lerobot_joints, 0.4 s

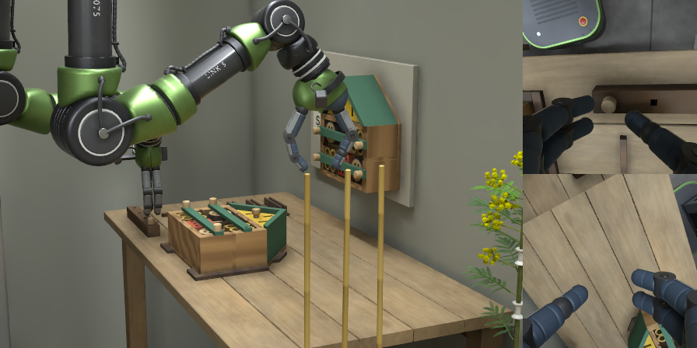R joints 5 -10 131 -16 -83 -158, 426 -279 261, 0 0 -100, -86 50 0, 40, tips 0 -29 145, 12 28 146, -12 28 147. L joints 5 -14 101 -33 -75 -108, 385 291 65, -3 -9 -100, 31 95 -9, 28, tips 0 23 146, 12 -22 147, -12 -22 147. Torso joints 828. Base. Camera -424 -1413 555, 53 82 -22, 84 -55 -1
{"right_j1.pos": 4.7, "right_j2.pos": -10.4, "right_j3.pos": 130.7, "right_j4.pos": -16.3, "right_j5.pos": -83.4, "right_j6.pos": -157.9, "right_grip.pos": 32, "right_thumb_x.pos": 0.0, "right_thumb_y.pos": -29.1, "right_thumb_z.pos": 145.3, "right_index_x.pos": 11.5, "right_index_y.pos": 28.1, "right_index_z.pos": 146.3, "right_middle_x.pos": -11.5, "right_middle_y.pos": 28.0, "right_middle_z.pos": 146.6, "left_j1.pos": 4.6, "left_j2.pos": -13.6, "left_j3.pos": 101.2, "left_j4.pos": -32.7, "left_j5.pos": -75.0, "left_j6.pos": -107.6, "left_grip.pos": 22, "left_thumb_x.pos": 0.0, "left_thumb_y.pos": 22.7, "left_thumb_z.pos": 145.5, "left_index_x.pos": 11.5, "left_index_y.pos": -22.3, "left_index_z.pos": 146.8, "left_middle_x.pos": -11.5, "left_middle_y.pos": -22.4, "left_middle_z.pos": 146.9, "t1.pos": 828.2, "forward.pos": 0.0, "left.pos": 0.0, "turn_left.pos": 0.0}

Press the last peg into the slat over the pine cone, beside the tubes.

{"right_j1.pos": 4.6, "right_j2.pos": -10.4, "right_j3.pos": 130.7, "right_j4.pos": -16.3, "right_j5.pos": -83.3, "right_j6.pos": -157.9, "right_grip.pos": 32, "right_thumb_x.pos": 0.0, "right_thumb_y.pos": -28.8, "right_thumb_z.pos": 145.0, "right_index_x.pos": 11.5, "right_index_y.pos": 28.3, "right_index_z.pos": 146.2, "right_middle_x.pos": -11.5, "right_middle_y.pos": 28.1, "right_middle_z.pos": 146.5, "left_j1.pos": 4.6, "left_j2.pos": -13.3, "left_j3.pos": 98.8, "left_j4.pos": -33.4, "left_j5.pos": -73.0, "left_j6.pos": -106.3, "left_grip.pos": 18, "left_thumb_x.pos": 0.0, "left_thumb_y.pos": 18.7, "left_thumb_z.pos": 145.5, "left_index_x.pos": 11.5, "left_index_y.pos": -17.3, "left_index_z.pos": 146.8, "left_middle_x.pos": -11.5, "left_middle_y.pos": -17.4, "left_middle_z.pos": 146.9, "t1.pos": 828.2, "forward.pos": 0.0, "left.pos": -0.2, "turn_left.pos": 0.0}
